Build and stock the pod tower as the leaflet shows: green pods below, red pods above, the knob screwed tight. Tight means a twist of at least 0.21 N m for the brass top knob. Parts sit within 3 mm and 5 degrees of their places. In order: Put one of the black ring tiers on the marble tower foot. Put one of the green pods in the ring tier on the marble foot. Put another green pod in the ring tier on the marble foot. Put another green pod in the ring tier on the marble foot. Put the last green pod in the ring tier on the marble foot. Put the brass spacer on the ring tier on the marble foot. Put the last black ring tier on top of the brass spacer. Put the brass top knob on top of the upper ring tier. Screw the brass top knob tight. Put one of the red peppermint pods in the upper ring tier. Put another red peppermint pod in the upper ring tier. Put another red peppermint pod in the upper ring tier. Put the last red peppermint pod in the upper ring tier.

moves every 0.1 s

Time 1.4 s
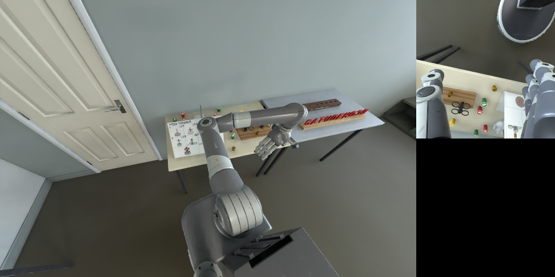C552 R596672364500600500409500459152t500408676i530590678m500590678r470590678e501630365

hold
Ri500503499r500503499
Ri500513494r500513494
Ri500520490r500520490
Ri500528483r500528483
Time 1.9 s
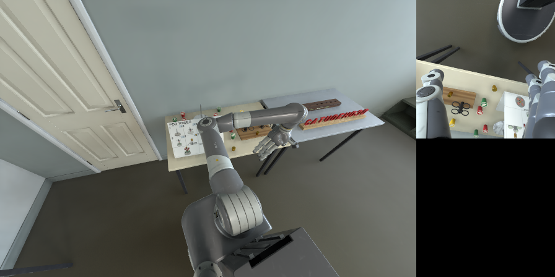C552 R596672364500600500409500459152t500408676i530606671m500590678r470606671e501630365

Ri500521485r500521485
Ri500511491r500511491
Ri500505496r500505496
Ri500503497r500503497
hold
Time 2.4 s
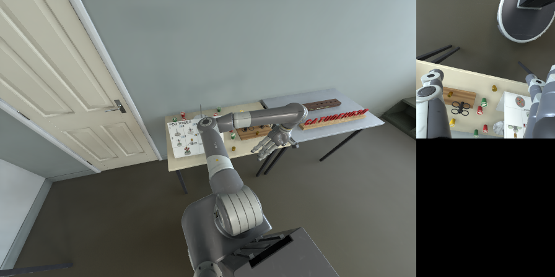C552 R596672364500600500409500459152t500407676i530619662m500590678r470619662e501630365

Ri500505496r500505496 B503500497
Ri500507494r500507494 B512500489
B523500477
B534499466
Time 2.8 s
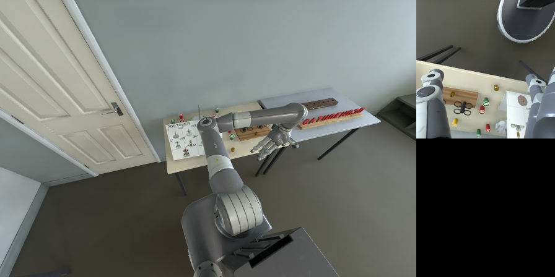C552 R596672364500600500409500459152t500407676i530622659m500590678r470622659e501630366

R500501502i500503497r500503497 B544498457
R501500500i500502498r500502498 B552498450
B558497445
Ri500503497r500503497 B562497440
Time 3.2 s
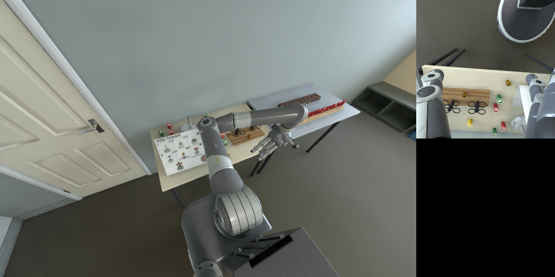C552 R596672364500600500409500459152t500407676i530623659m500590678r470623659e501630365

B564496438
B563496438
B561496441
B557497447
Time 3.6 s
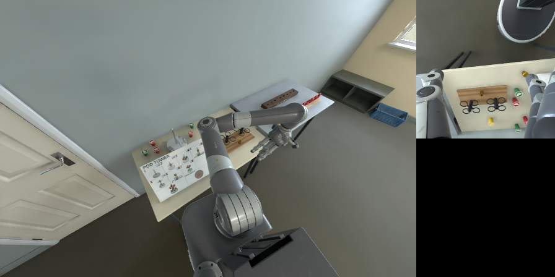C552 R596672364500600500409500459152t500407676i530622659m500590678r470622659e501630365

B551498453
B543498459
B533499467
B522499479
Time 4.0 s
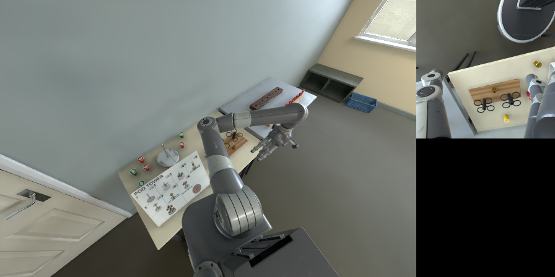C552 R596672364500600500409500459152t500407676i530622659m500590678r470622659e501630364

B511499490
R499500499
hold
hold
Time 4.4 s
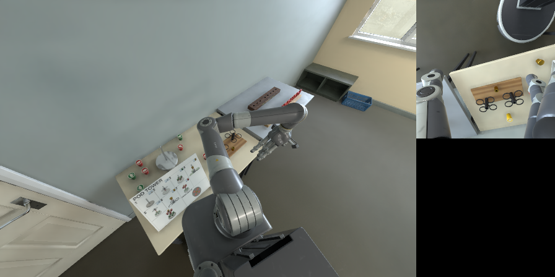C552 R596672364500600500409500459152t500407676i530622659m500590678r470622659e501630365

hold
hold
hold
B500500500
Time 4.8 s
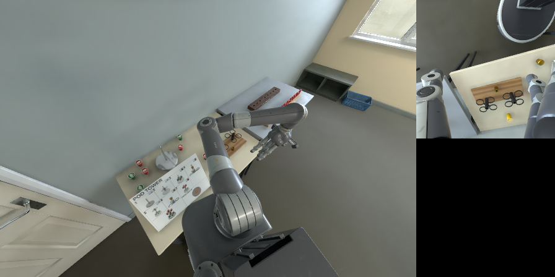C552 R596672364500600500409500459152t500407676i530622659m500590678r470622659e501630365

hold
R500500498
R500501496500500501500
R500502494500499502500
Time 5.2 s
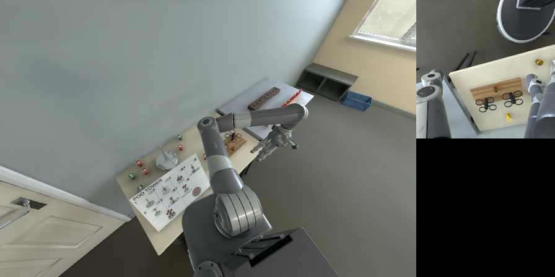C552 R596673363499600500409499458152t500407676i530622659m500590678r470622659e501630365

R501502493499499502500e504488502
R500502492499499503500
R499502490499499503500
R499503489500498503500e505485503
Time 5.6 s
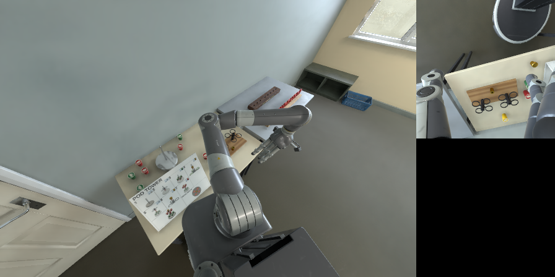C552 R596673359495600499410495457152t500407676i530622659m500590678r470622659e502624366

R499504488500498504500e506482503
R498504488499498505500e508481502
R497504487499497505500e508479501
R496505486499496506500e507479501
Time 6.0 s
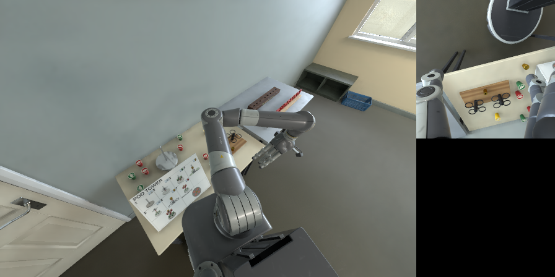C552 R594676353487599498413487453152t500407676i530622659m500590678r470622659e505617366

R494505485500496506500e509477500
R493505485500496506500e509474499
R491506485500495507500e510472498
R490506485500494508500e509473498
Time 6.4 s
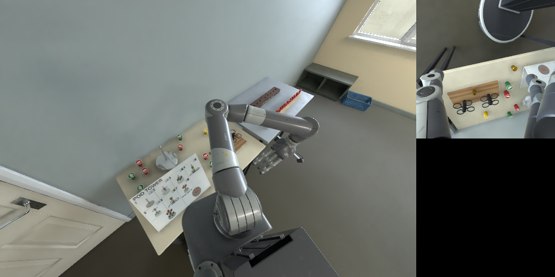C552 R591679347477597497418479446152t500407676i530622659m500590678r470622659e509605366

R489505486501493508500e511473497
R487505487502492508500e511470495
R485505488502491508500e511468493
R484505489502489508500e511469492
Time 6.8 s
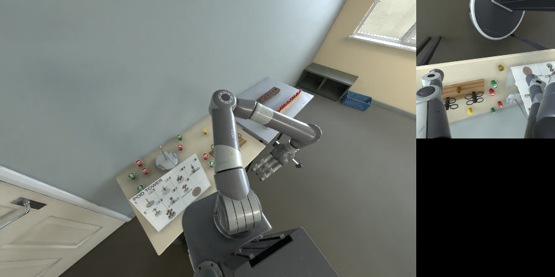C552 R584681341465594496429471435152t500407676i530622659m500590678r470622659e515592364

R483504490503488508500e512468490
R481504490504487508500e511469489
R480504492505485508500e511468487
R478503493506482508500e512468485
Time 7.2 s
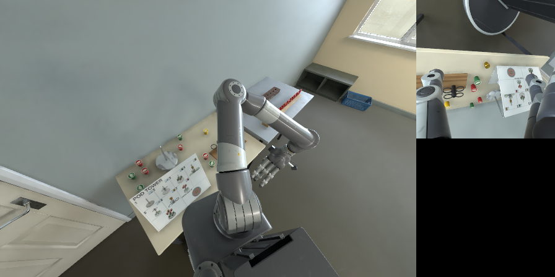C552 R575683337455589494450469419152t500407676i530622659m500590678r470622659e520578359

R477503494507480508500e512469484
R476503496508477508500e511470483
R476503498510473508500e511471481
R476503499511470508500e510471480
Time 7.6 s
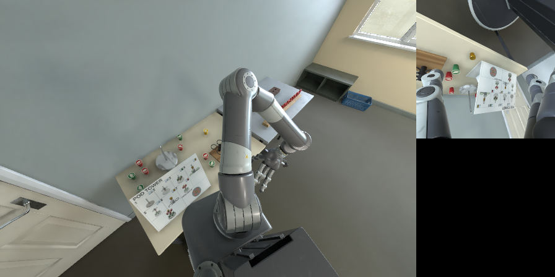C552 R564684335447584487488478403152t500407676i530622659m500590678r470622659e525564351

R476502501513469507500e510472479
R477501503515466507500e508473478
R478500505516465506500e507474476
R479499509517465505500e506475475
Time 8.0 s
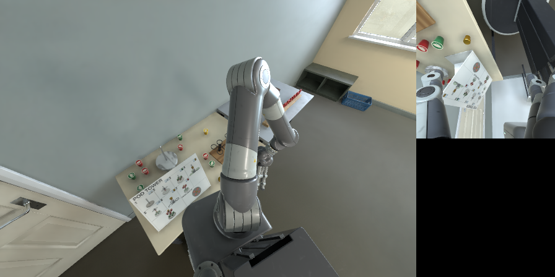C552 R554685336448583479541502409152t500407676i530622659m500590678r470622659e529552341

R481497512518464505500e505476475
R483495514519464504500e504477474
R485494516519466502500e503478473
R486493517519467501500e502480474
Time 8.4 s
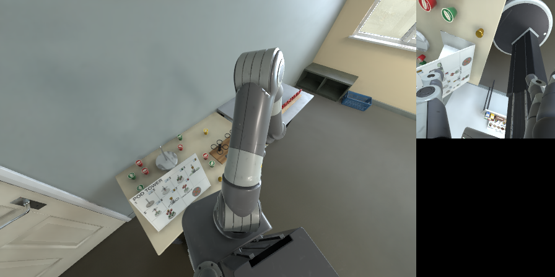C552 R547683343456587477581527448152t500407676i530622659m500590678r470622659e531542330

R487491519519467501500e502482474
R488490521518468500500e501483474
R489489521518469499500e500485474
R489487521517470498500e499486475
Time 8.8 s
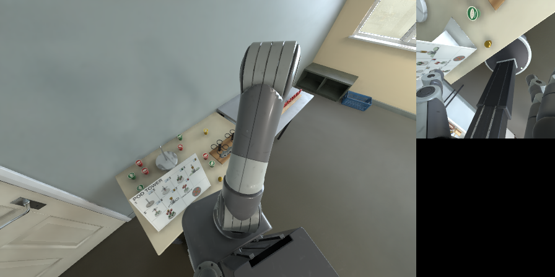C552 R542679352467593483594534502152t500407676i530622659m500590678r470622659e531535319

R489486522517472497500e498487476
R489486522516474497500e498489478
R490486521514475497500e498491479
R490486520513477496500e498492481
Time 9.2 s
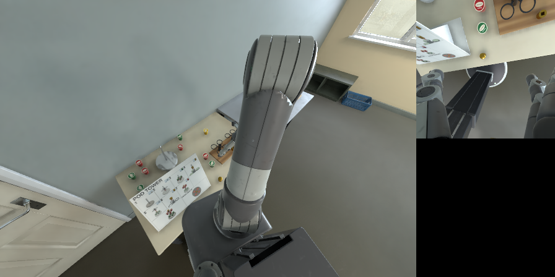C552 R538672362477597493585523547152t500407676i530622659m500590678r470622659e530530309

R490486518512479496500e498492482
R491487516511481497500
R492488515510483497500
R492489513509486497500
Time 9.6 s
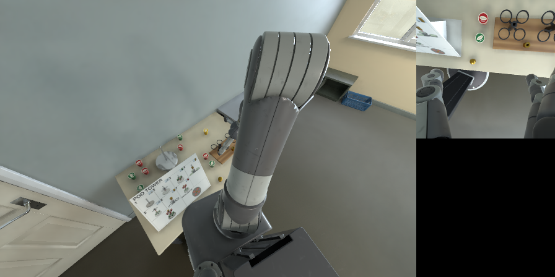C552 R534667369483598504569509572152t500407676i530622659m500590678r470622659e529527302

R493490510507488497500
R495492508506491497500
R496494506504493498500
R497496504502495499500
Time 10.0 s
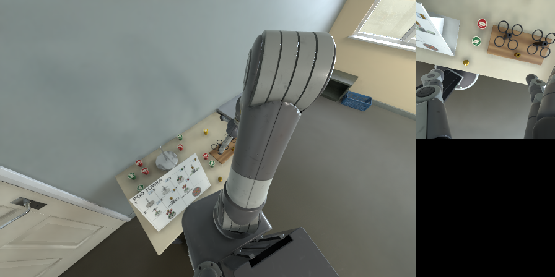C552 R532664373486599509558501581152t500407676i530622659m500590678r470622659e528526298

hold
R500499501501500500500
hold
hold
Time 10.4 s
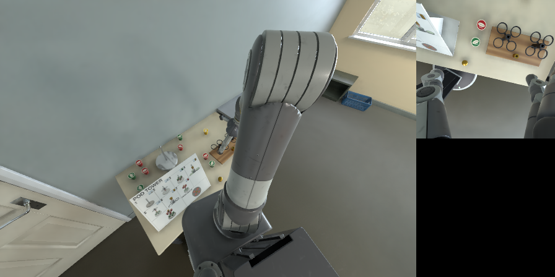C552 R532663373486598510558500582152t500407676i530622659m500590678r470622659e528526298

hold
R492494501501495501500t500507500i500502498m500494500r500502498
R481489502502488503500t500512500m500488500
R468490504502483504500t500511500m500489500
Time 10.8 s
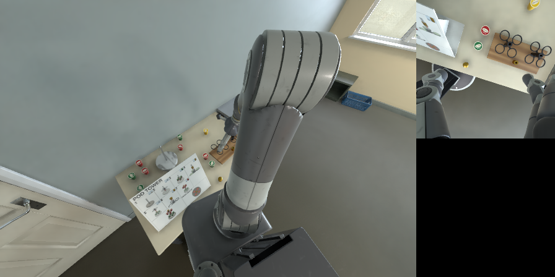C552 R526660374482598510548500588141t500416677i530622660m500581679r470622660e527525296

R459494506502480505500t500509499m500490499
R453498507502477506500t500507499m500489499
R451500507502476507500t500507500m500489500e502505516
R450503507501477507500t500507500m500488500
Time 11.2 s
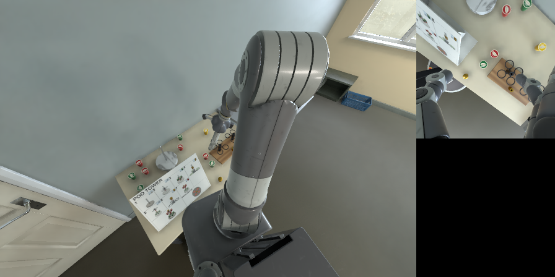C552 R505660377471596505514500599119t500425676i530621660m500568678r470621660e527526300

R451504508500477508500t500507500m500487500
R450505507499476508500t500507500m500488500
R451506508499476507500t500508499m500488500
R451507508499477507500t500508499m500488500
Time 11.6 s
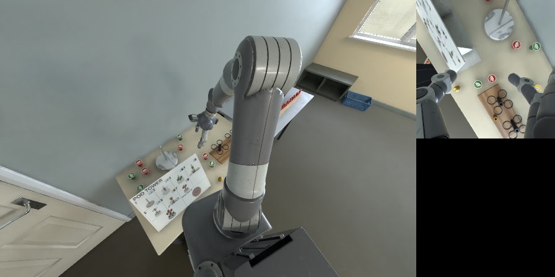C552 R483662379462592490477501597096t500434676i530621660m500553678r470621660e526531313

R451507507499477508500t500509500m500495500
R451508508498477507500t500509500m500495500
R450509508497477506500t500510500
R450510508497476506500t500510500
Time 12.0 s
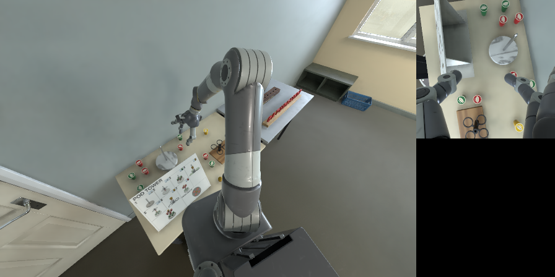C552 R460666382460588472444501583079t500444676i530621660m500547678r470621660e522541330

R450511508497478506500t500510500
R451511507498487504500t500504500i500502498m500489499r500502498
R452512506499495502500t500502500i500503497m500499500r500503497
R451512505t500505500i500503497m500494500r500503497
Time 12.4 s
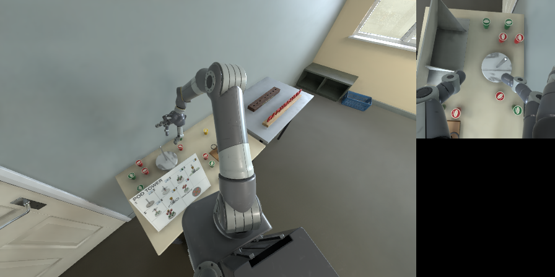C552 R439671385463585462429501571068t500450676i530621661m500541678r470620661e512555343

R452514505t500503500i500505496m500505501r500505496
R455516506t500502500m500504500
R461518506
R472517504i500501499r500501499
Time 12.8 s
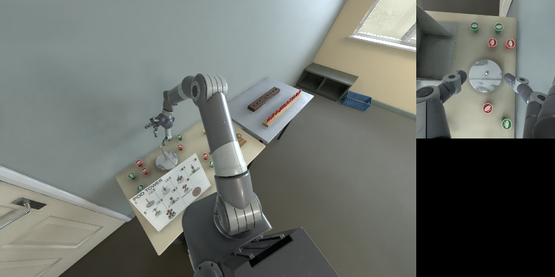C552 R420678387463585462429501571070t500452676i530625657m500545678r470625657e501566349

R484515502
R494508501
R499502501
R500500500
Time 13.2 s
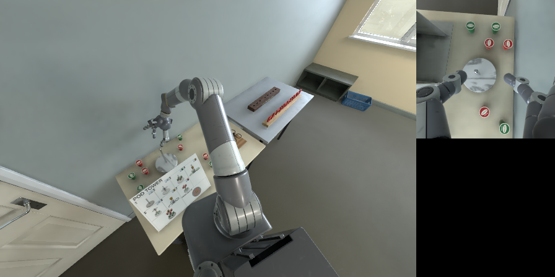C552 R417681388462585463430500571070t500452676i530625657m500545678r470625657e498570350

R500500500
hold
hold
R510495502t500506500m500494500
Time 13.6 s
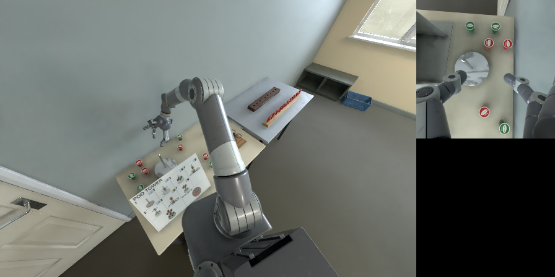C552 R417681387462585463430500571070t500452676i530625657m500545678r470625657e498569350

R521491504t500503500m500496500
R534495507t500512498i500496503m500483497r500496503
R543502508t500505500i500500499m500495500r500500499
R547508510t500505500i500501499m500497501r500501499
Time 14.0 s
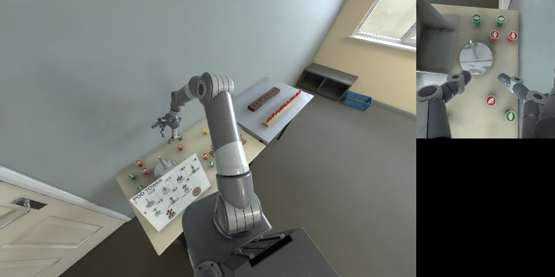C552 R433680391462585463430499572051t500460675i530623658m500535677r470623658e506566350

R548511510500500501500t500506499i500501499m500492499r500501499
R549512510t500515497i500496504m500478494r500496504
R549513510500501500500t500501500i500501500m500502500r500501500
R548515509
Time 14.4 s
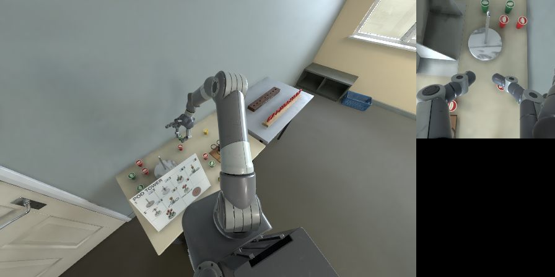C552 R455686396460584464431498572036t500468674i530623658m500527676r470623658e517566352

R548516509t500493502
R548516510500500500500t500496501m500505501
R548516510
R547517509500501500500
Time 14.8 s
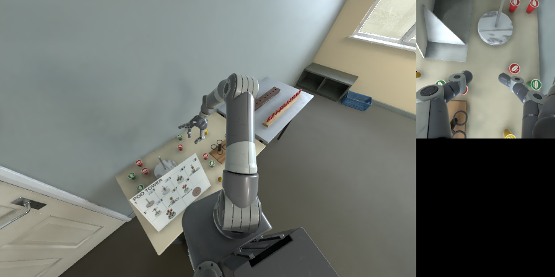C552 R476693400460584464431498572049t500463676i530625657m500535678r470624657e528569354

R547518509
R547518510500500501500
R547519510
R546520509
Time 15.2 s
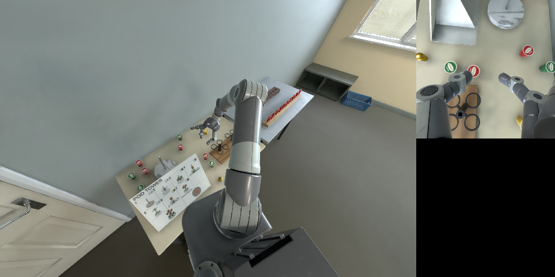C552 R497701404458584464431497573049t500463676i530625657m500535678r470624657e538576357

R545520509500501500500
R545522509
R544523509501501500500
R541525508
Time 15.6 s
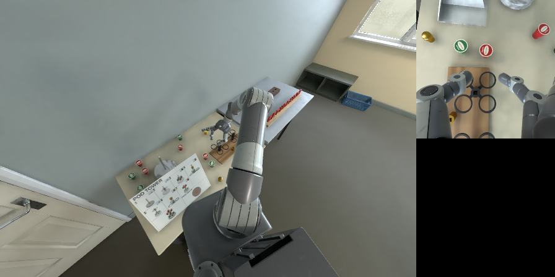C552 R516711408458584465432496574049t500463676i530625657m500535678r470625657e547586359

R536524507
R525522505
R515518503
R507510501
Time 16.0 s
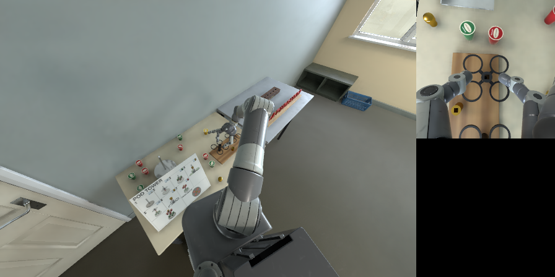C552 R526720410457584465432496574049t500463676i530625657m500535678r470625657e552596361

R502503501
hold
hold
R496507501t500504500m500497500
R494513501t500512500m500489500
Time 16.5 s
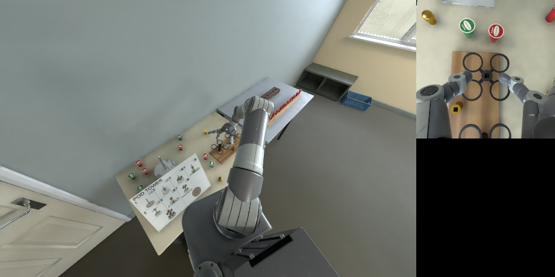C552 R526721411458584466432496574048t500463676i530625657m500535678r470625657e552597361

R495516501m500489500
R498514501t500512500m500489500
Rm500493500
R500502500t500504499i500498501m500494498r500498501
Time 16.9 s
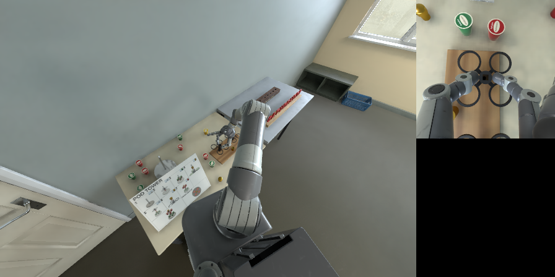C552 R525727411458584465432496574023t500476676i530625657m500522678r470625657e551602362

Rt500510497i500495504m500485495r500495504
Rt500515494i500493506m500476490r500493506
Rt500516493i500492506m500476490r500492506
Rt500517494i500492506r500492506
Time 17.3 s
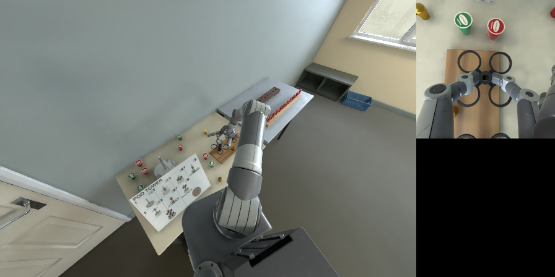C552 R525727411458584465432496574018t500478675i530618663m500519677r470618663e552602362

R500497500i500492506r500492506
R500488500t500516494i500492505r500492505
R500478500i500492505r500492505
R497472498i500492505r500492505
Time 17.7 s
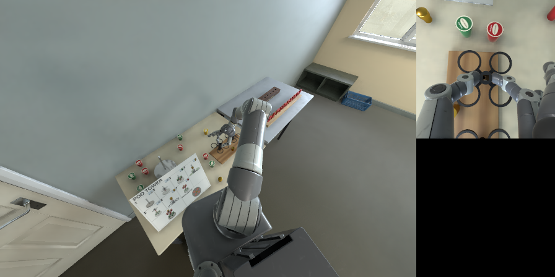C552 R525722411458584466432496574018t500478675i530607670m500519677r470607670e552598361

R491471496i500492505r500492505
R479471492i500492504r500492504
R467471488
R460471485i500495502r500496502
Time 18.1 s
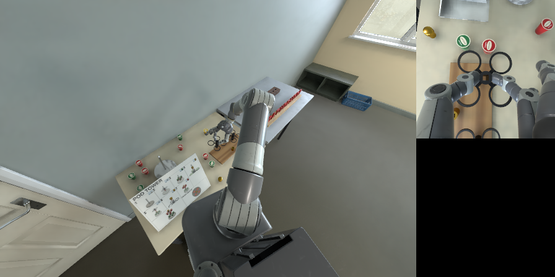C552 R516710407458584466433496574018t500478675i530598675m500519677r470598675e548585358

R457472484i500496502r500496502
R456475483
R456476483
R455476483
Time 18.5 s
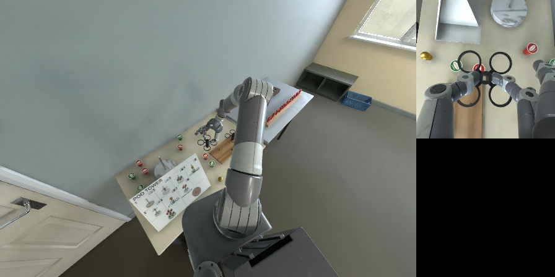C552 R497698400458584466433496574018t500478675i530594677m500519677r470595676e540572354

R455477482
R454478482
R455479483500499501500
R455480483
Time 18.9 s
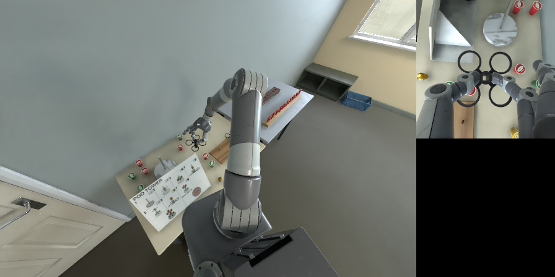C552 R477689392458584466432496573018t500478675i530594677m500519677r470594677e532562349

R454480482
R454481482
R453481482
R453482482
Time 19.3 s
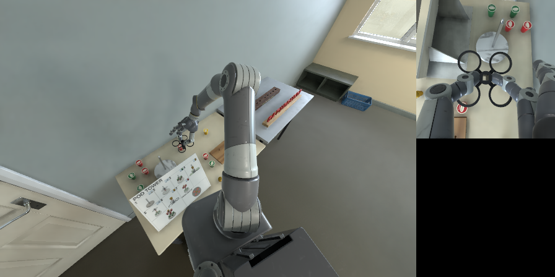C552 R456680384458584465432496573018t500478675i530594677m500519677r470594677e522556345

R453483483
R452484482
R452486481
R454489482
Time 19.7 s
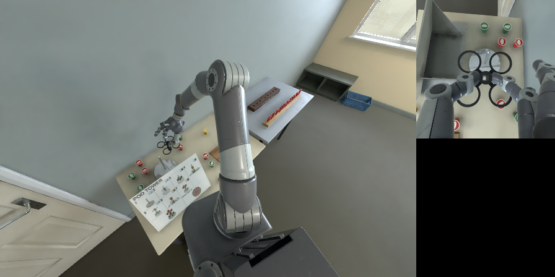C552 R435674376458584465432496573018t500478675i530594677m500519677r470594677e512553341

R458493484
R467500488
R479506492
R491505496
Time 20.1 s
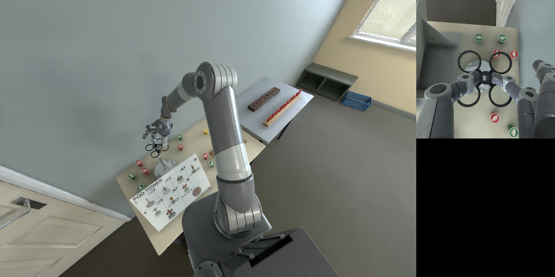C552 R420673370458584465432496573018t500478675i530594677m500519677r470594677e505554340

R498501499
hold
hold
R501493494
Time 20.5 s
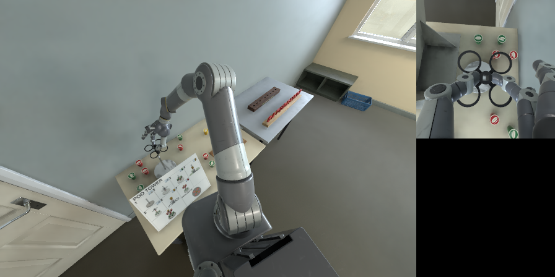C552 R419674370458584465432496573018t500478675i530594677m500519677r470594677e504554341

R501488489500499500500
R502497488
R501509490
R501510495
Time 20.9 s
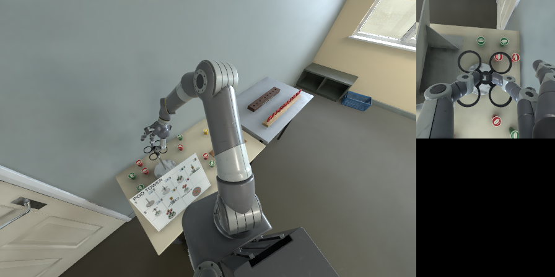C552 R420673365458584465431496573018t500478675i530594677m500519677r470594677e505552339

hold
hold
hold
R500503500500501500500
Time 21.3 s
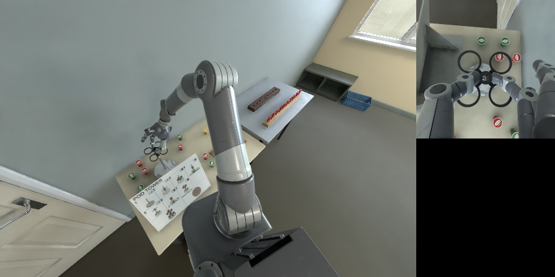C552 R420674365458584465431496572018t500478675i530594677m500519677r470594677e505552339

R500507500500503500500
R500510499500503500500
R501512499
R500514500
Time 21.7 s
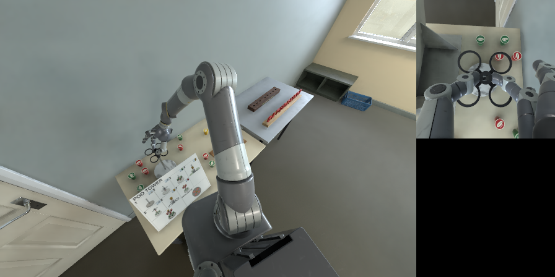C552 R420678365457584466434496575018t500478675i530594677m500519677r470594677e505554340

R500516501
R500520500
R501525500
R500533500
